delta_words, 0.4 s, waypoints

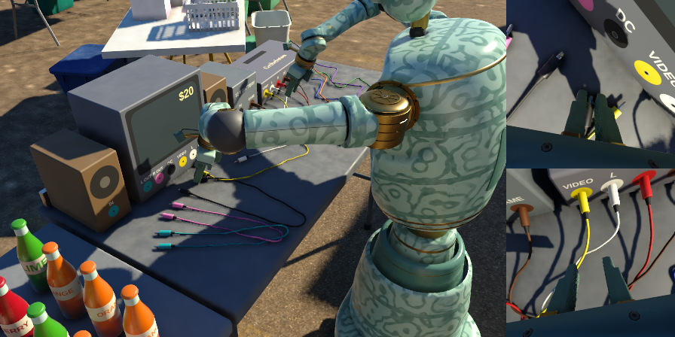R 103 726 1458, -32 93 20, 54 0 84, 32. L -195 787 1053, -35 94 1, 0 -1 100, 12. Base. Camera 804, -3 59 81, 100 4 0

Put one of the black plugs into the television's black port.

R right 0 tipaway 0 L left 25 up 1 near 14 cw 12 tipleft 1 close 12 B500500500
